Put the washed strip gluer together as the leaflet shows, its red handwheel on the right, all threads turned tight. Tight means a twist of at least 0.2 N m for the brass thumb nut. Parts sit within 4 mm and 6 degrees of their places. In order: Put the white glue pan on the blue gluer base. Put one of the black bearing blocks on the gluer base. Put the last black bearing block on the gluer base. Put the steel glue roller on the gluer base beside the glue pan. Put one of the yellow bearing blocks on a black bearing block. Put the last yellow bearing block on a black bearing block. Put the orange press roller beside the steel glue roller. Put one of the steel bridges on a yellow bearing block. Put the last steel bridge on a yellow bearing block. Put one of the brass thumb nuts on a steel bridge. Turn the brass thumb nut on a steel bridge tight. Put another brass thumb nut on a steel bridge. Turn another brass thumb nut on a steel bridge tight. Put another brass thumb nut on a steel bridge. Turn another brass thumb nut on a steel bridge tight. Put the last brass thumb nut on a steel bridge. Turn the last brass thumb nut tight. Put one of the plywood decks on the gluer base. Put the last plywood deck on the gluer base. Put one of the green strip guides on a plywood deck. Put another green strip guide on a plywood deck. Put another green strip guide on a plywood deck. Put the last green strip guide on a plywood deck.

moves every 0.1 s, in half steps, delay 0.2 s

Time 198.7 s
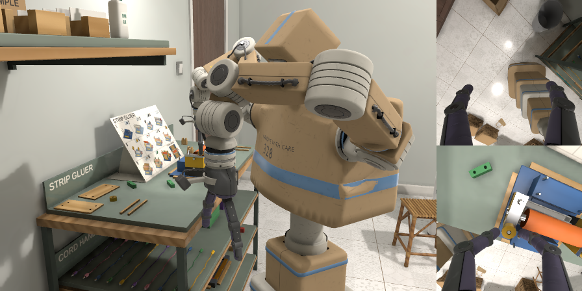C514 R479605645500600501482499598028t500478646i500522646e526506636 L498593428500600500457500590126t500575646i500426647e545517404

R503498499t500510496i500486495
Rt500512496i500483494
Rt500509497i500488496
R503496499500508500500t500510497i500487496
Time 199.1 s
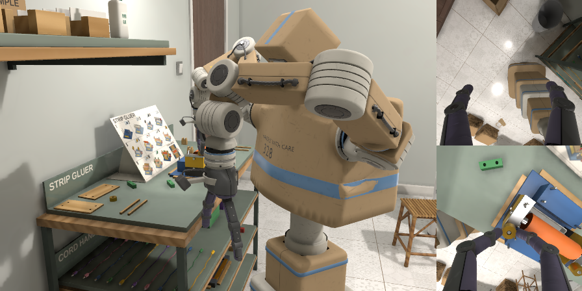C514 R479606645500600501477500597021t500481645i500518645e526506636 L498593428500600500457500590126t500575646i500426647e545517404

R503496499499546502500
R503498499499588502500
R502498501500612500500t500509497
R502498501500614500500t500510497i500485495
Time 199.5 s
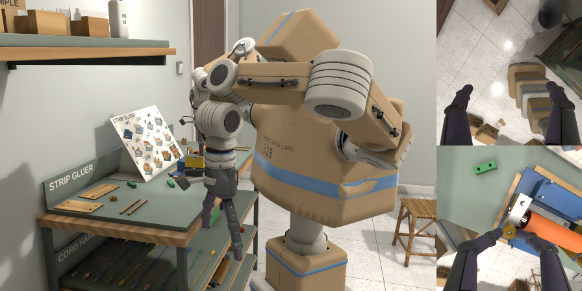C514 R479606645500600500509500600021t500481645i500519646e527507637 L498593428500600500457500590126t500575646i500426647e545517404

R503498499500616500500t500512496i500484494
R504498500500616500500t500513495i500483493
R504498500500618500500t500514495i500481493
R504498500502618501500
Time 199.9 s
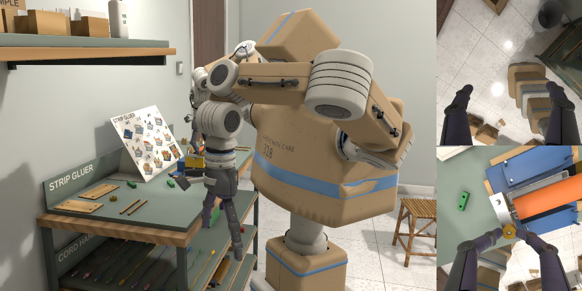C514 R479606645500600500579500561021t500481646i500518646e528510639 L498593428500600500457500590126t500575646i500426647e545517404

R504498500501616498500t500513495i500482493
R503498499500616500500i500484494
R503498499500618500500t500512496i500485495
R504498500500616500500e501520512
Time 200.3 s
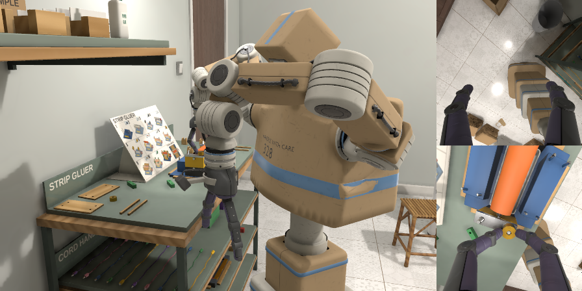C514 R479606645500600500598500482020t500481646i500518645e529513641 L498593428500600500457500590126t500575646i500426647e545517404

R503498499500614500500t500511496i500486495
R503498499500614500500
R503498499500616500500t500510496i500487495
R504498500500618500500i500487496
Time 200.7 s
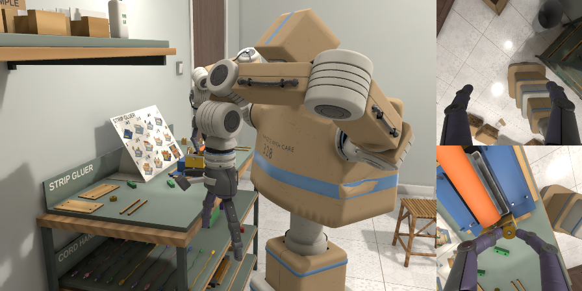C514 R479606645500600500552500415021t500481646i500518646e530516643 L498593428500600500457500590126t500575646i500426647e545517404

R503498499500618500500t500510497
R503498499500616500500i500486495e494498499
R503498499500614500500
R503498499500616500500
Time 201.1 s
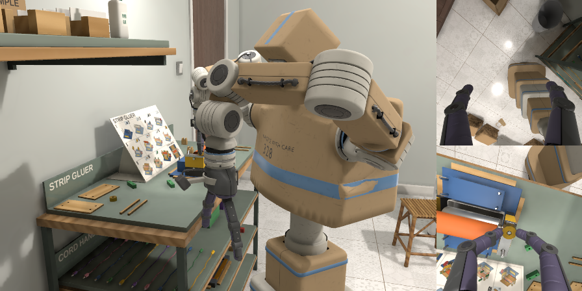C514 R479606645500600500471500404021t500481646i500518646e530518644 L498593428500600500457500590126t500575646i500426647e545517404

R503498499500616500500t500509497i500488496e498506504
R503498499500616500500i500489496e495492496
R503498499500618500500t500508497
R503498499499618502500i500490497
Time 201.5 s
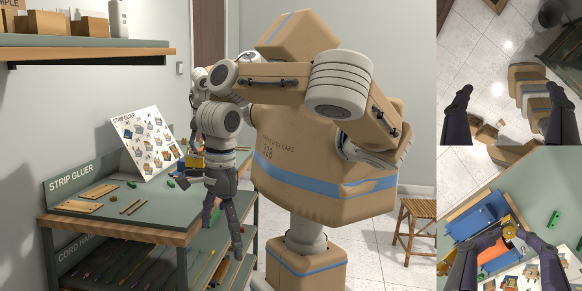C514 R479606645500600500410500457021t500481646i500519646e530517644 L498593428500600500457500590126t500575646i500426647e545517404

R503498499499618502500
R503498499500616500500e497494497
R503498499500616500500i500488496
R503498499500608500500t500506498i500491497
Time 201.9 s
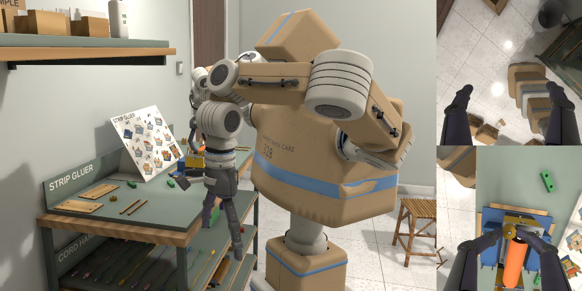C514 R479606645500600500408500539021t500481646i500519646e530518644 L498593428500600500457500590126t500575646i500426647e545517404

R503498499500568500500t500502499i500497499
R503496499500520500500t500499500i500501500
R503496499502458501500t500497500i500503500
R503496499500412500500t500497500i500504500
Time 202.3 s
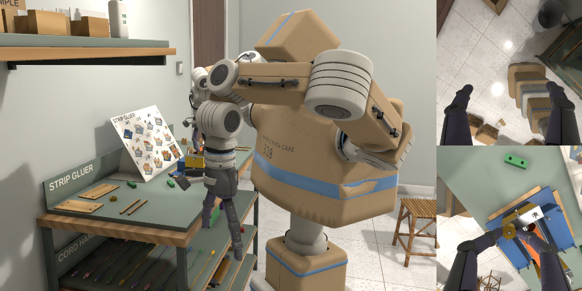C514 R479606645500600500437500578023t500480646i500520646e530519644 L498593428500600500457500590126t500575646i500426647e545517404

R503496499500388500500i500503500
R503496499500384500500t500498500
R503496499500382500500t500498500
R503496499500384500500i500501500
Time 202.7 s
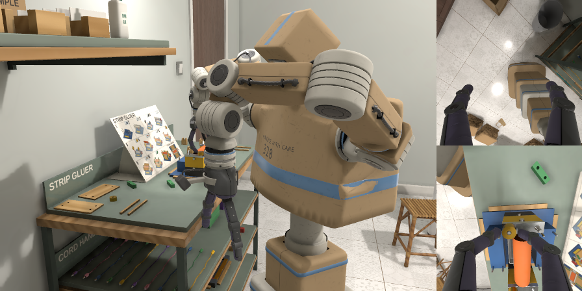C514 R479606645500600500402500518029t500477646i500523646e530516643 L498593428500600500457500590126t500575646i500426647e545517404

R503498499500384500500
R503498499500384500500
R503496499500386500500
R503496499500382500500
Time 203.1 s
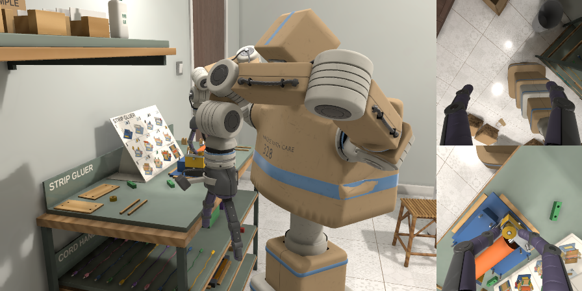C514 R479606645500600501421500439032t500476646i500524646e529513641 L498593428500600500457500590126t500575646i500426647e545517404

R503496499500384500500
R503496499500386500500
R504496500500382500500
R504498500500382500500
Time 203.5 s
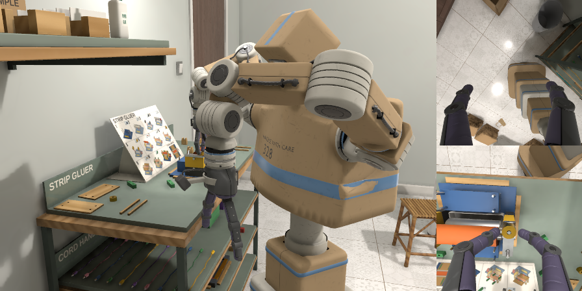C514 R479606645500600501492501400032t500476646i500524646e528510639 L498593428500600500457500590126t500575646i500426647e545517404

R503498499500382500500
R503498499500386500500
R503496499500384500500e496498500
R503496499500384500500
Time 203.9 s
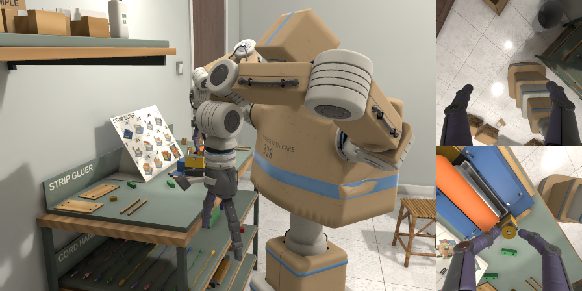C514 R479606645500600500569500428032t500476646i500524646e527507637 L498593428500600500457500590126t500575646i500426647e545517404

R503496499500386500500
R504498500500384500500e499504502
R503496499500384500500
R502496501500384500500
